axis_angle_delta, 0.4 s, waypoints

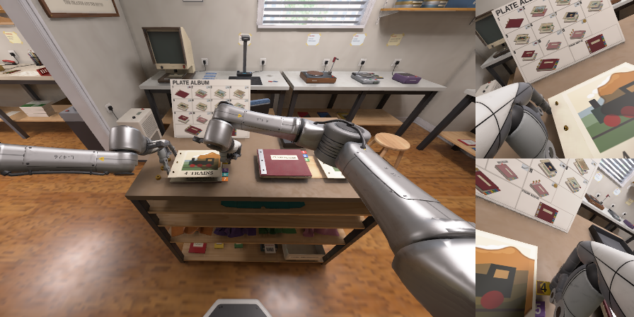R 640 40 40, 0 5 -100, 91 -42 -2, 0, tips 22 48 87, 18 55 136, 7 47 80, -11 44 72. L 640 283 39, 1 -22 -98, -100 -5 0, 62, tips 10 4 134, 13 -103 135, 6 -47 75, -11 -44 67. Base. Head 0 42. Camera 140 2 514, 74 0 -67, 0 -100 0

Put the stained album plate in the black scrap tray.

right position: 0.0 -1.0 3.5; rotation: 0.56 0.03 -0.83 0.6; thumb: 0.0 0.0 0.1; index: 0.2 -1.4 -0.5; middle: 0.0 0.0 0.0; ring: 0.0 0.0 0.0
left position: 0.0 -2.0 3.5; rotation: -0.45 -0.18 -0.88 1.3; gripper: 4.7; thumb: 0.0 -0.4 0.0; index: 0.3 0.1 0.1; middle: 0.0 0.0 -0.1; ring: 0.0 0.0 -0.1
base: 0.0 0.1 0.0
head: 0.2 0.1
